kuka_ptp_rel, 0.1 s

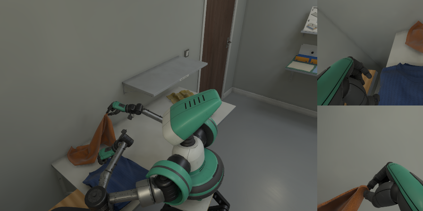R joints 45 34 -21 98 34 -34 11, 691 -192 309, 73 23 -64, 61 20 77, 0, tips 16 39 124, 17 53 126, 6 45 63, -10 43 56, -22 42 51. L joints 83 38 -74 123 38 -115 97, 477 121 220, 14 9 -99, -85 -49 -17, 25, tips 14 -19 124, 15 -74 125, 6 -43 74, -10 -40 66, -21 -39 59. Torso joints 260. Base. Camera -233 781 1170, 40 -75 -53, -88 -47 -2

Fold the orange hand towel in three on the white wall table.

R: PTP_REL {A1 -0.01, A2 -0.32, A3 1.46, A4 1.15, A5 -1.94, A6 -0.30, A7 0.98}
L: GRIP(24.6)
